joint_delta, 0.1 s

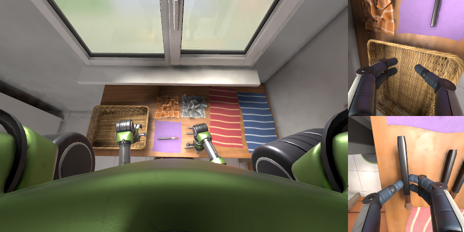R joints -17 -20 90 7 -108 12, 224 -165 49, 3 -1 -100, 99 10 2, 11, tips 0 -14 144, 12 14 146, -12 13 146. L joints 8 -29 116 1 -101 -8, 310 236 161, 45 -4 -89, -89 -1 -45, 36, tips 0 27 146, 12 -26 146, -12 -26 146. Torso joints 798. Base. Head 0 69. Camera 86 0 1027, 36 0 -93, 0 -100 0

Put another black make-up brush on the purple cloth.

R390540483574513620489t500506498i500496499m500495498 L500500500500500500501t500500500i500500500m500500500 B500500500
